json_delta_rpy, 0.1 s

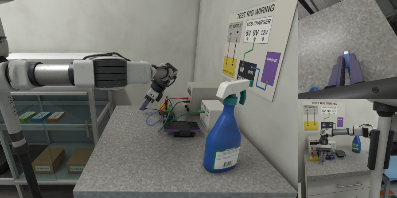R 658 340 42, -54 12 -83, 16 99 4, 11. Base. Camera 737 -463 373, -6 94 -34, 100 6 0

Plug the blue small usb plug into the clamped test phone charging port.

{"arm": {"position": {"x": 1.2, "y": -4.0, "z": 7.4}, "rotation": {"roll": 2.9, "pitch": -3.5, "yaw": 6.3}, "grip": 0.00}}
